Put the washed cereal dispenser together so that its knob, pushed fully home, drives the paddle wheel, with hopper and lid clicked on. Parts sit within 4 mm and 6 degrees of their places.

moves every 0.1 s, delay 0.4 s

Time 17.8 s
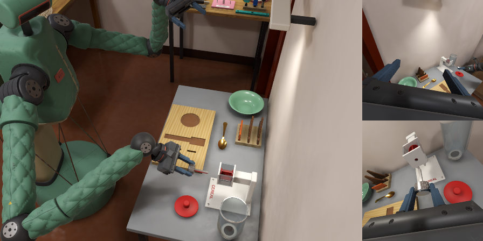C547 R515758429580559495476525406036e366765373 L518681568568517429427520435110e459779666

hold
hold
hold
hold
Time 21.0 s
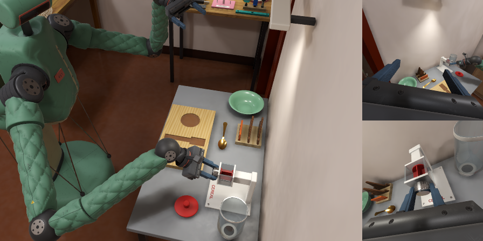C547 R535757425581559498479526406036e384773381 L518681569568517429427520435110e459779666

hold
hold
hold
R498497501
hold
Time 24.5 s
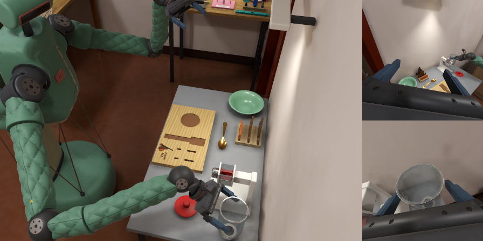C547 R547758382580551468463500407110e384768379 L518681568568517429427520435110e459779666

R498498501500500500460
R498498501500500500460
R499498501500500500460
R499498501500500500460
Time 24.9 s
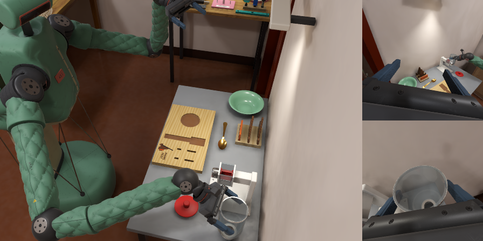C547 R550759381580551468463500407110e387769381 L518681569568517429427520435110e459779666

R499498501500500500490
R499498501500500500490
R499498501500500500490
hold
hold
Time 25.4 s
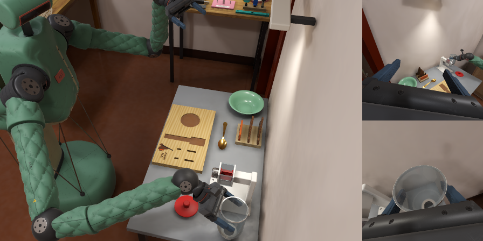C547 R550759381580551468463500407090e387769381 L518681569568517429427520435110e459779666

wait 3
R499487501
R499475501
R499460504500499500500
R498453508
R498447516500497499500
R498444523500496499500
R497444528500495500500
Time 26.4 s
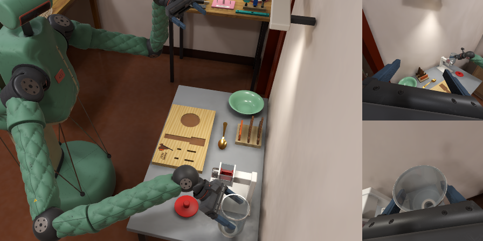C547 R550753381580551468463500407090e388768381 L518681568568517429427520435110e459779666

R497444531500494500500
R497446534500494500500
R497449537500494499500
R497463543500494499500
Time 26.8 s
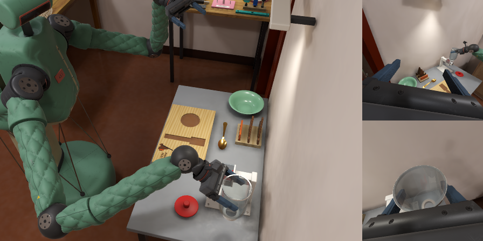C547 R550732389581551472467500406090e394763381 L517681569568517429427520435110e459779666

R497477550500495499500
R497493546500496500500
R497502538500496500500
R497509522
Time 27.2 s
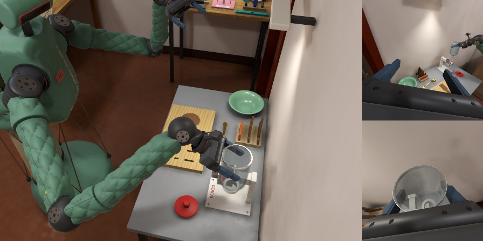C547 R549711403583551479475500403090e404756384 L518681569568517429427520435110e459779666

R498513511
R498508503
hold
hold
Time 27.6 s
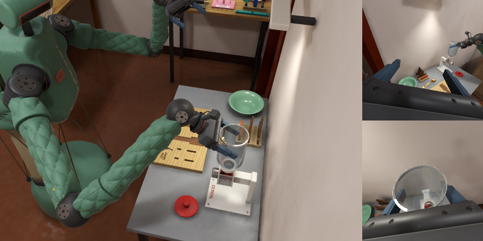C547 R548709420585551484481500402090e410756388 L518681569568517429427520435110e459779666

hold
R499501502
R500504501
R500508501
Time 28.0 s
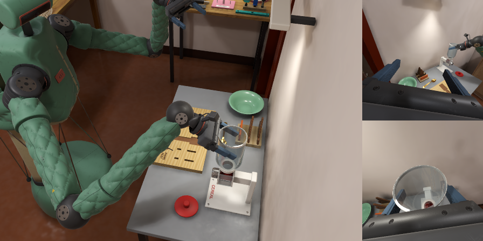C547 R548713422585551484482500402090e409758388 L517681568568517429427520435110e459779666

R499509501
R499510501
R500510501
R501513501
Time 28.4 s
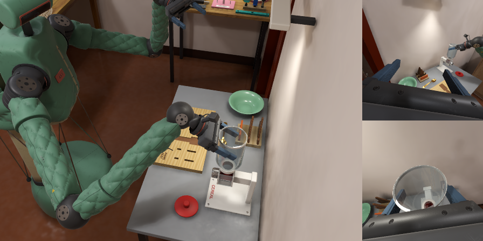C547 R548714422585551484481500402090e409759388 L518681569568517429427520435110e459779666

R502518500
R504518500
hold
R502518501
